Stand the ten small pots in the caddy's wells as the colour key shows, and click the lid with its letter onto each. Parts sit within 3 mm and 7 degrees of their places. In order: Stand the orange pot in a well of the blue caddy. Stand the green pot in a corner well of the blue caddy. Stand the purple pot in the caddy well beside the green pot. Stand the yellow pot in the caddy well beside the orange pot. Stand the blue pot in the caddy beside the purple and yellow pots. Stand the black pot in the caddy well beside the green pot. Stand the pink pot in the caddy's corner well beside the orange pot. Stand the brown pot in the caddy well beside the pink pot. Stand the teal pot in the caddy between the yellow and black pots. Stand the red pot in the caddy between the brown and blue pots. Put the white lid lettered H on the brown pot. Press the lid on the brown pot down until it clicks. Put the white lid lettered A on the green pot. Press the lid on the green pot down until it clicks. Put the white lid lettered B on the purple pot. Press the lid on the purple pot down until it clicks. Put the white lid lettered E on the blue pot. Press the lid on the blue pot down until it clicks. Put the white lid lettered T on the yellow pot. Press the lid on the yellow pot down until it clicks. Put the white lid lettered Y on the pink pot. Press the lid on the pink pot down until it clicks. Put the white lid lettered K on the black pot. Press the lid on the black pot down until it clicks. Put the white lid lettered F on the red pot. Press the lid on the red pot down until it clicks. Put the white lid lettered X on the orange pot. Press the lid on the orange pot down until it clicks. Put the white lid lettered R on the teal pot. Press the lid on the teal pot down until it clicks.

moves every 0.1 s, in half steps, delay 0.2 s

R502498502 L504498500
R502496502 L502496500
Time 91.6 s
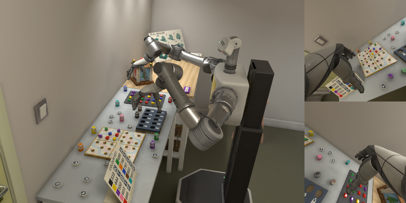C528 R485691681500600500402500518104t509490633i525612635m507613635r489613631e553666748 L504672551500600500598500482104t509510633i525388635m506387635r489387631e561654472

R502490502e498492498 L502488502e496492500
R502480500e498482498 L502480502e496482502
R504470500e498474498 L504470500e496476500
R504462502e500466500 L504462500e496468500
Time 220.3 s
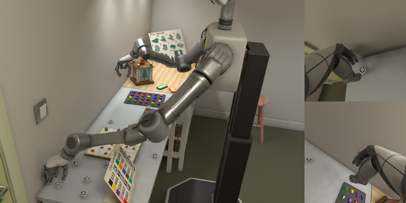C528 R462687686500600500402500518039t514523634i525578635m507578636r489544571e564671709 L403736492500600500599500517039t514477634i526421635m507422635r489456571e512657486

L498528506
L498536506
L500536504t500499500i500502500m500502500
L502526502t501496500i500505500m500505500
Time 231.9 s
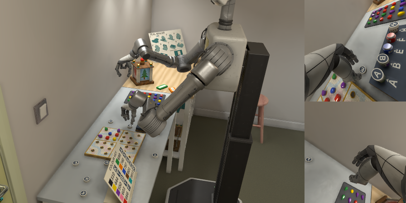C528 R462687686499600500402499518039t514523634i525578635m507578636r489544571e563672710 L476735621500600500564500423039t514477635i526422636m507421635r489456571e511672516

hold
hold
L504516502
L504532508
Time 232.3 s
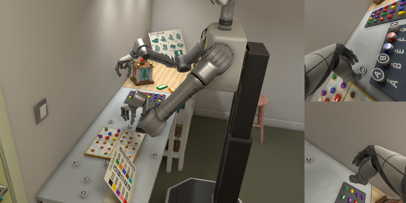C528 R462687686500600500402500518039t514523634i525578635m507578636r489544571e563672710 L476736621500600500564500423039t514477635i526422636m507421635r489456571e511672516

L502540508
L502538504t501496500i500503500m500502500
L502528500500500502500t501493500i500507500m500505500
L502516498t501493500m500505500
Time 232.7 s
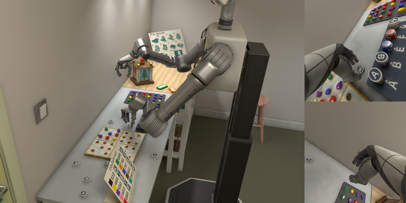C528 R462687686499600500402499518039t514523634i525578635m507578636r489544571e563672710 L476742622500600500564500423039t514477635i526422636m507421635r489456571e513674518

L502508498t501494500i500507500m500505500
Lt500497500i500502500m500505500
Lt500499499m500505500
Lm500505500
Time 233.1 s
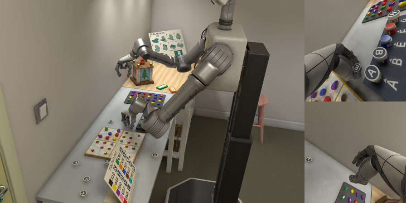C528 R462687686499600500402499518039t514523634i525578635m507578636r489544571e563672710 L476746622500600500564500423027t515471635i526428636m507427635r489456571e515676520

Lt501494499i499505499m500501499
Lt501486497i499507498m500503498r500500498
Lt502480495i499510497m500506497r500500497
Lt502479494i499511497m500507497r500500497
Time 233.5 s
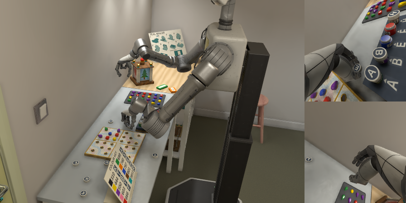C528 R462687686500600500402500518039t514523634i525578635m507578636r489544571e563672710 L476746623500600500564500423025t515472634i526429636m507431636r489456571e515676520

L502496498t502480494r500500497
L502484498t502481494r500500497
L502468500t502481495r500500497
L508444504500498500500t502482495r500499497e478478495
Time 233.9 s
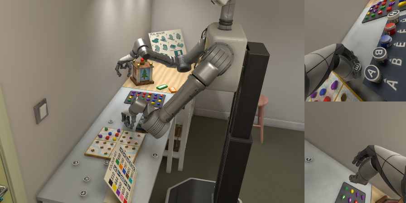C528 R462687686499600500402499518039t514523634i525578635m507578636r489544571e563672710 L476746622500600500564500423022t515469634i527430636m507431635r489456568e515676520

L519426511500496500500t502482495m499508497r500499497
L535424526500490500500t502482495r500499497
L552430542500486500500t502482495r500499497
L566444551500484500500t502482495
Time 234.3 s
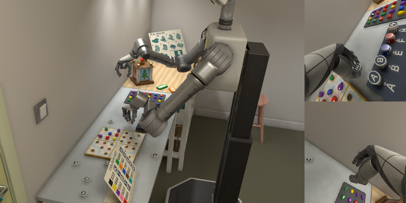C528 R462687686499600500402499518039t514523634i525578635m507578636r489544571e563671710 L478735624500600500565500424022t515469634i527430636m507431635r489455564e512673518

L569458555500484500500t502482495r500499498e517522563
L560476549500486500500t502482495r500499499e517518561
L550490538500490500500t501482495
L535500524t501482495
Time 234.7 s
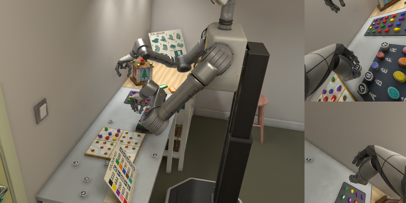C528 R462687686500600500402500518039t514523634i525578635m507578636r489544571e563672710 L490723634500600501573501432022t515469634i527430636m506431635r489454560e515677528

L521504513t501482495
Lt501482495i497512497
L504500500t501482495
Lt501482495m500507498
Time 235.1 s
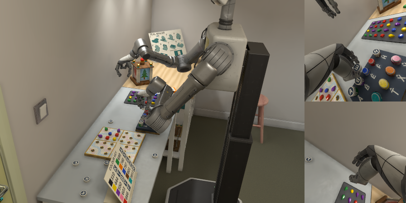C528 R462687686499600500402500518039t514523634i525578635m507578636r489544571e563672709 L498723641500600500576501435022t515469634i527430636m506431635r489453560e518680535

Lt501482495
Lt501482495
Lt501482495
L502498498t501482495
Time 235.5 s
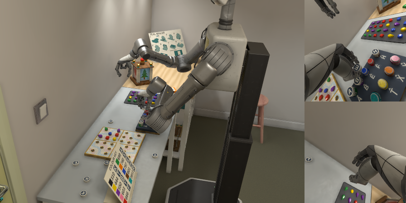C528 R462687686499600500402500518039t514523634i525578635m507578636r489544571e563672709 L498723641500600500576500435022t515469634i526430636m506431635r489453560e518680536

Lt501482495
L502502498t501482495
L504518502t501482495
L504532504498500500500t501482495
L504538504t501482495
L504536500t501482495
